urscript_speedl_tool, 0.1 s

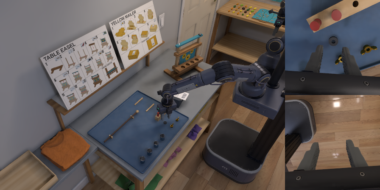R 1029 875 1635, 0 100 0, 61 0 79, 50. L 146 1098 959, 1 100 0, 93 0 37, 34. Base. Camera 1159, 0 69 73, 100 0 0

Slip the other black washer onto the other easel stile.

speedl(in_tool([0.000, 0.000, 0.000, 0.00, 0.00, 0.00]), a=5) # right
rq_move(140) # right
speedl(in_tool([0.000, 0.000, 0.000, 0.00, 0.00, 0.00]), a=5) # left
rq_move(175) # left
set_base([0.000, 0.000, 0.00])
